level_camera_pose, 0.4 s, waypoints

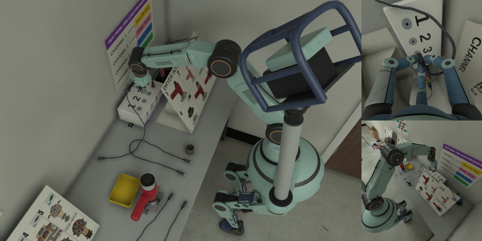R -181 1093 989, -8 95 29, -40 -30 87, 6, tips 0 -15 145, 10 6 145, -5 3 144. Base. Camera 1276, 0 81 59, 100 0 0
R455773497492595529460470587006t500500500i500500500m500500500 B500500500

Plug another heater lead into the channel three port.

R461780507514588546514452587011t500518489i475485481m523487481
